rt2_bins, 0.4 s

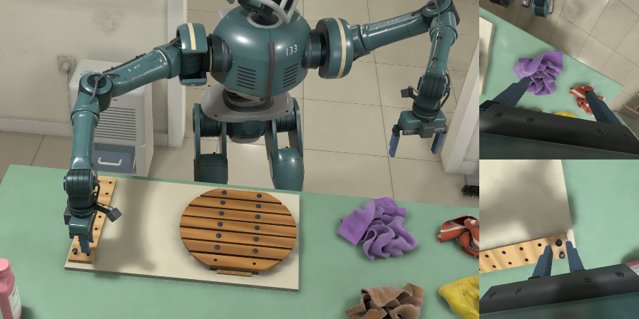R 516 -534 853, 0 0 -100, 97 -25 0, 27. L 438 338 1018, 0 0 -100, 0 100 0, 110. Base. Camera 1766 -457 2218, -73 18 -66, 18 98 6

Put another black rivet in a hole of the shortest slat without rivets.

0 127 128 119 128 128 128 193 128 128 128 128 128 128 0 128 128 128
